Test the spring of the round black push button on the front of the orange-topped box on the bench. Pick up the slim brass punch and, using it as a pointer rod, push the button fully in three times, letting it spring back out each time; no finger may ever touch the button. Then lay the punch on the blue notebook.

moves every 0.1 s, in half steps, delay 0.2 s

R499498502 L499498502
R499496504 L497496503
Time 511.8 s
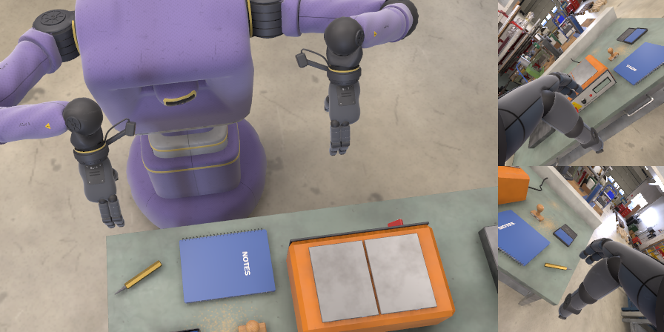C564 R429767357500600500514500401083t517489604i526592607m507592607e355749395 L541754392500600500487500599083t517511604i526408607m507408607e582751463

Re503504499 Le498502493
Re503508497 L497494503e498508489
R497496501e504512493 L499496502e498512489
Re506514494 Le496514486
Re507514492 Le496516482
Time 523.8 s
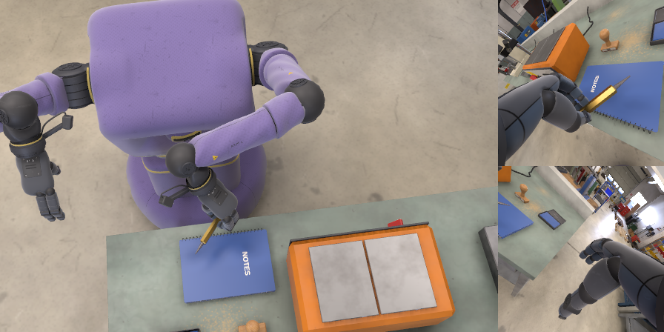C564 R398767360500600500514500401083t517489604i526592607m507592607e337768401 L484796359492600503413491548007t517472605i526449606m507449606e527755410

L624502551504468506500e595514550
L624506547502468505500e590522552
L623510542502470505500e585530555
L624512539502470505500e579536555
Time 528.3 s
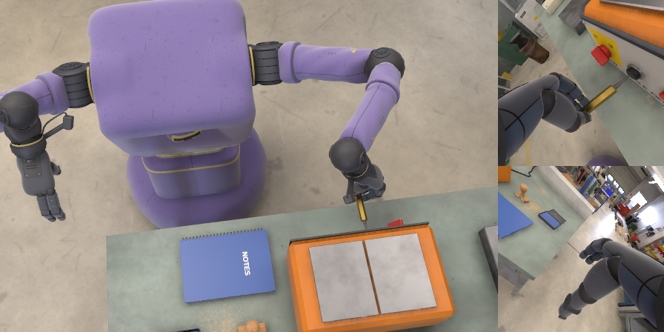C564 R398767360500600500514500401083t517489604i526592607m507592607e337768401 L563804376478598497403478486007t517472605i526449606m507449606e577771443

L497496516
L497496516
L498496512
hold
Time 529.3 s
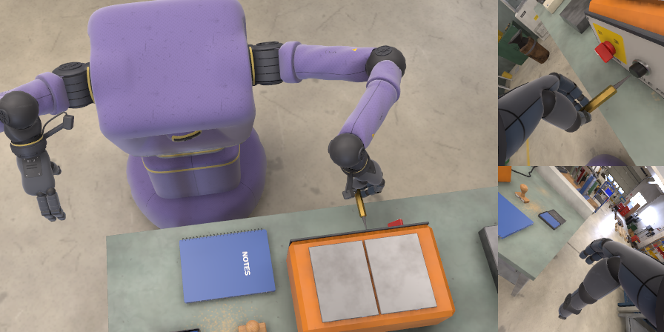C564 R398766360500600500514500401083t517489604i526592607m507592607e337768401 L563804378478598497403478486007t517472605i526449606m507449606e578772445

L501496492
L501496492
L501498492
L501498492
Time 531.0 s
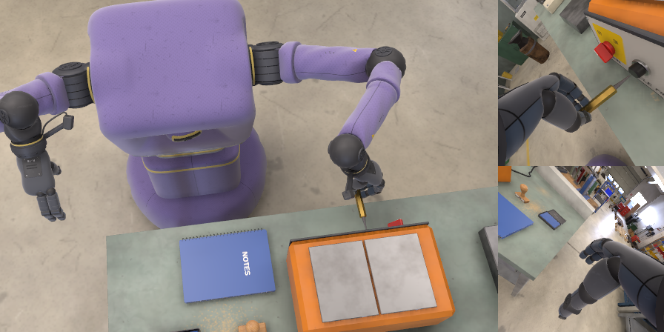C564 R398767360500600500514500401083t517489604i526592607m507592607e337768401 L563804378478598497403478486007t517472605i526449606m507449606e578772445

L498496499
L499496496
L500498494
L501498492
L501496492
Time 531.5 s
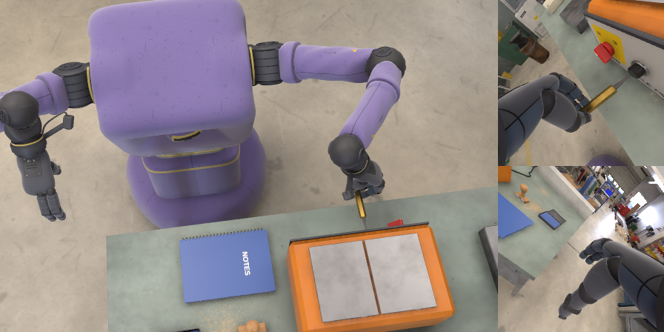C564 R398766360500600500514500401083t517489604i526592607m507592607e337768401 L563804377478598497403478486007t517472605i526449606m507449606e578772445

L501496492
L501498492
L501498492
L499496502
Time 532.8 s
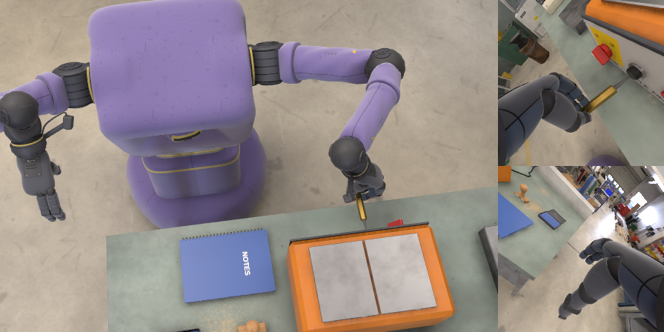C564 R398767360500600500514500401083t517489604i526592607m507592607e337768401 L563804377478598497403478486007t517472605i526449606m507449606e578772444

hold
hold
hold
L476490513501510498500
L449484518501520498500
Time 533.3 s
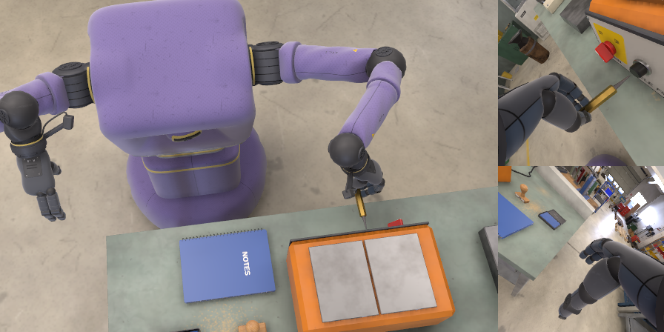C564 R398766360500600500514500401083t517489604i526592607m507592607e337768401 L563804378478598497403478486007t517472605i526449606m507449606e579773445

L412480504500534494500t505465482e476466479
L380478480499548491500e457454453
L366478466499554491500e443452438
L368484461499554491500e436458434
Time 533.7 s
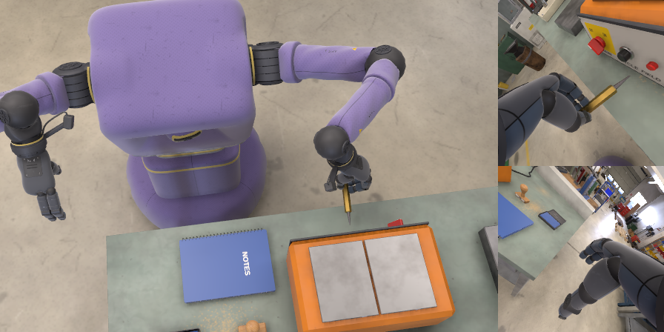C564 R398766360500600500514500401083t517489604i526592607m507592607e336768401 L552802380480598500402480501007t517472605i526449606m507449606e577769444

L371484456496554492500e432464434
L373486450494556492500e427472435
L381492440494556494500e427484435
L389498428494554494500e425494434
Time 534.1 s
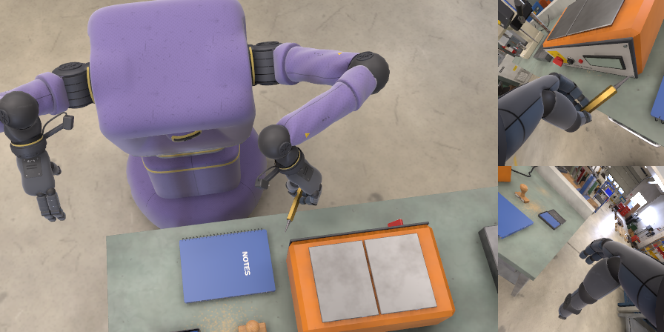C564 R398767360500600500514500401083t517489604i526592607m507592607e337768401 L524799372489599505409488540007t517472605i526449606m507449606e563760431

L409508409491554495500e433508437
L428518397491554495500
L453530410493544496500
L472538433492532497500
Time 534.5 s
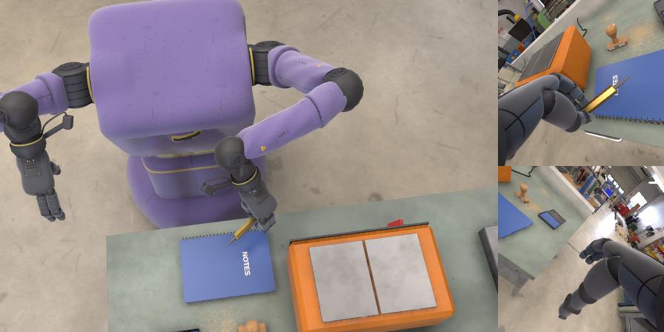C564 R398767360500600500514500401083t517489604i526592607m507592607e337768401 L500799356497600504433495574007t517472605i526449606m507449606e547758417

L490536463494518500500
L499530485
L503516497
hold
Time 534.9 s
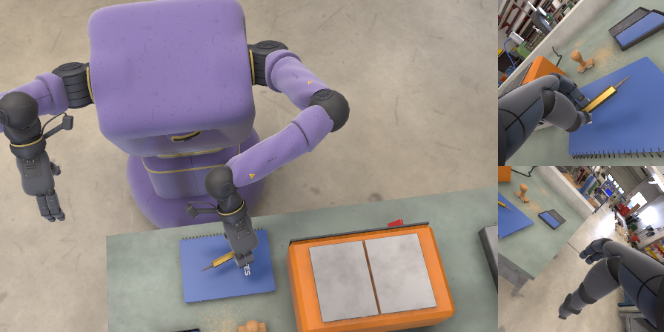C564 R398767360500600500514500401083t517489604i526592607m507592607e336768401 L492807341500600501454500589007t517472605i526449606m507449606e542764409

L501498503
hold
hold
hold
L503496503
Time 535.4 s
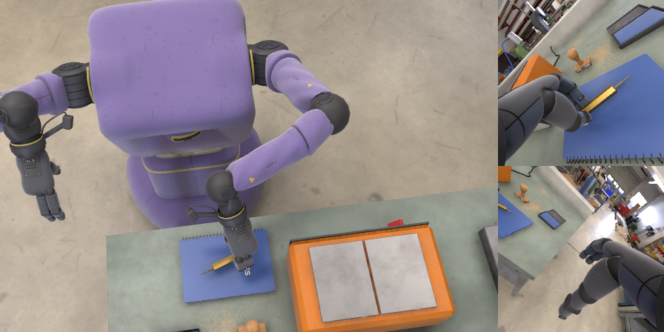C564 R398767360500600500514500401083t517489604i526592607m507592607e336768401 L492809340500600500454500589007t517472605i526449606m507449606e542765408

L505496504
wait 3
L501498503
L501504503
L501508503
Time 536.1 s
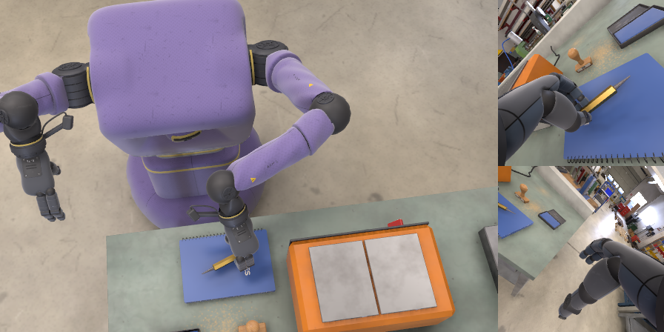C564 R398767360500600500514500401083t517489604i526592607m507592607e336768401 L492809340500600500454500589007t517472605i526449606m507449606e542765409

L499508502
L499506502
L501506503
L501506503
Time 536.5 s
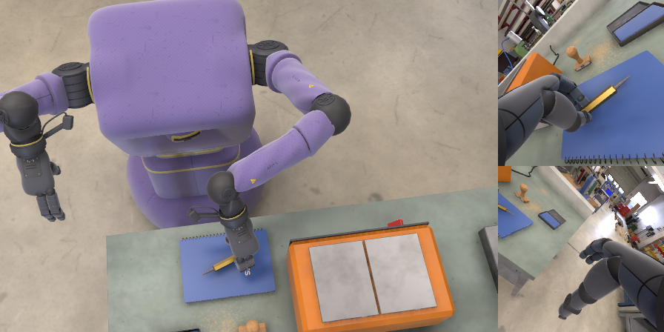C564 R398767360500600500514500401083t517489604i526592607m507592607e336768401 L492811340500600500454500589007t517472605i526449606m507449606e543766408

L501508503
L501508503e495502496
L501508503
L499506504
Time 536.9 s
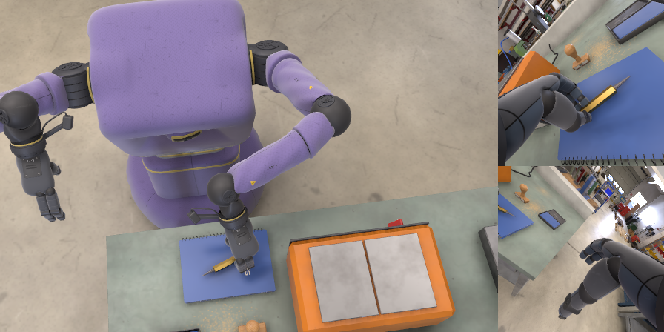C564 R398767360500600500514500401083t517489604i526592607m507592607e336768401 L492813340500600500454500589007t517472605i526449606m507449606e543767408

L501496503
hold
hold
hold
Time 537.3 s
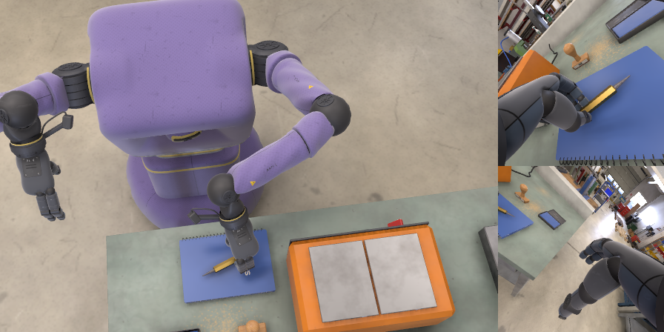C564 R398766360500600500514500401083t517489604i526592607m507592607e337768401 L492814340500600500454500589007t517472605i526450606m507449606e543767408

hold
hold
Lt502481493i500514493m500508496
L499494502t501500500i500499500m500499500
Lt500502500i500498500m500498500
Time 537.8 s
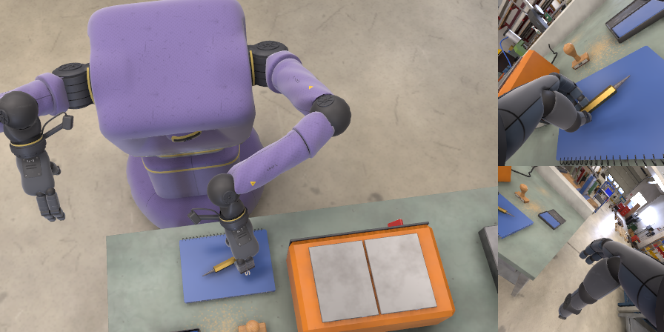C564 R398767360500600500514500401083t517489604i526592607m507592607e337768401 L492814340500600500454500589007t517472605i526449606m507449606e543767408

L499494502t500503500i500496500m500496500
L501492503t500509500i500490500m500490500
L501488503t500522499i500478500m500478500
L501476503t500522500i500478500m500480500
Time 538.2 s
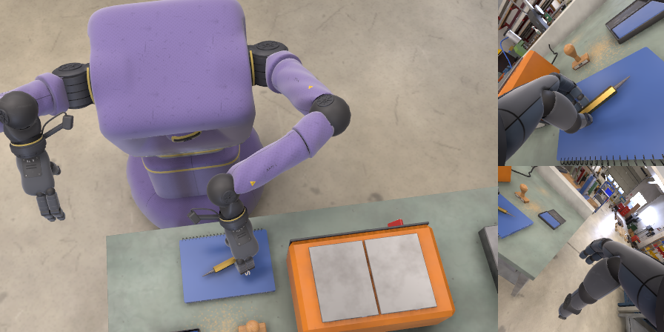C564 R398767360500600500514500401083t517489604i526592607m507592607e337768401 L492813340500600500454500589015t517476606i526446606m507446606e543766408

L502462505t500514500m500485500
L503444510m500494500
L507428517
L514412532
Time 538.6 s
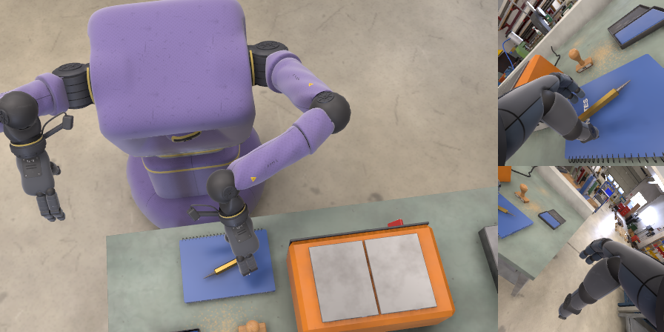C564 R398767360500600500514500401083t517489604i526592607m507592607e337768401 L492807341500600500454500589058t517497606i526423607m507423607e542765409

L520408545e511462536
L520420547
L517440544
L512460532
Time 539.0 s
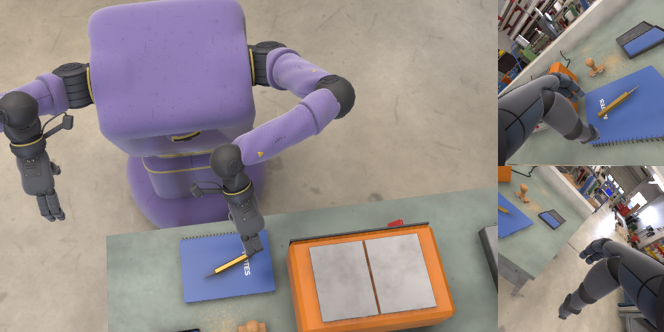C564 R398766360500600500514500401083t517489604i526592607m507592607e337768401 L495789348500600500454500589060t517498606i526422607m507422607e544758415

L510472520
L504484512
hold
hold
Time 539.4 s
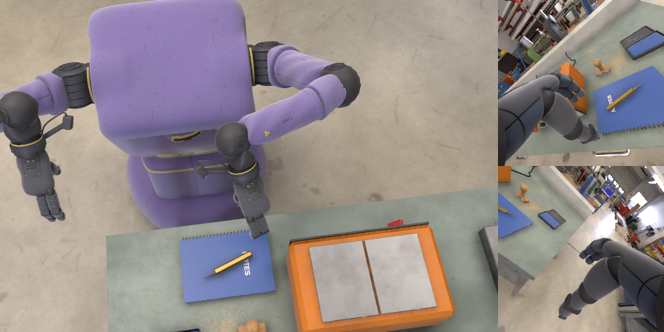C564 R398767360500600500514500401083t517489604i526592607m507592607e337768401 L498781354500600500454500589060t517498606i526422607m507422607e547754420

hold
hold
hold
hold
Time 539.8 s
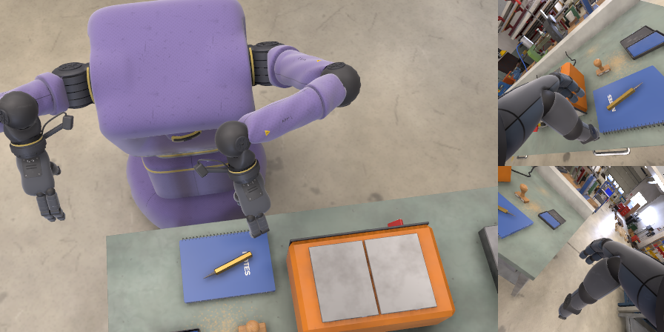C564 R398767360500600500514500401083t517489604i526592607m507592607e337768401 L498781354500600500454500589060t517498606i526422607m507422607e547754420

hold
hold
hold
hold
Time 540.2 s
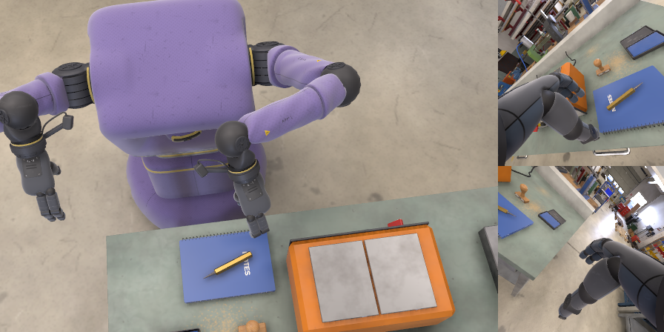C564 R398767360500600500514500401083t517489604i526592607m507592607e337768401 L498781354500600500454500589060t517498606i526422607m507422607e547754420

done
